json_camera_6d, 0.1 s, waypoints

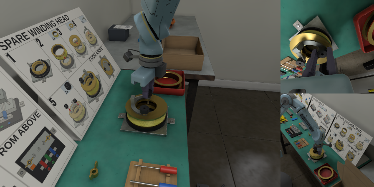R 30 -12 579, 0 83 56, 49 -49 72, 24. Camera 1171, -1 -83 -56
{"arm": {"position": [0.030, -0.012, 0.579], "rotation": [-0.872, -0.275, 0.406, 0.490, -0.487, 0.723], "gripper": 0.024}}

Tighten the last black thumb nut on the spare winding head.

{"arm": {"position": [0.032, -0.010, 0.580], "rotation": [-0.808, -0.321, 0.494, 0.589, -0.450, 0.671], "gripper": 0.000}}
